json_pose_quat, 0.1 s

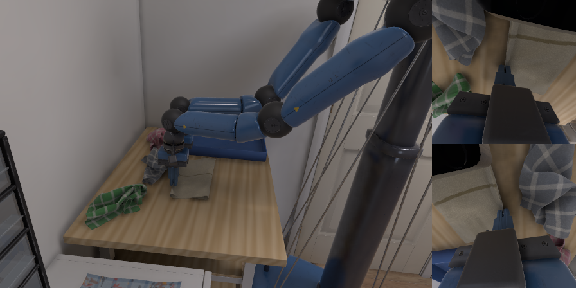R 581 -131 25, 0 0 -100, 100 -10 0, 2. L 587 2 26, 0 0 -100, -100 9 0, 2. Base. Camera 480 828 583, -3 -90 -44, -100 0 6
{"right": {"position": [0.581, -0.131, 0.025], "rotation": [0.001, 0.741, 0.672, 0.001], "gripper": 0.002}, "left": {"position": [0.587, 0.002, 0.026], "rotation": [0.000, -0.676, 0.737, 0.003], "gripper": 0.002}, "base": [0.000, 0.000, 0.000]}

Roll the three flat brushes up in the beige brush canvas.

{"right": {"position": [0.583, -0.132, 0.021], "rotation": [0.002, 0.741, 0.672, 0.002], "gripper": 0.005}, "left": {"position": [0.589, 0.002, 0.022], "gripper": 0.000}}
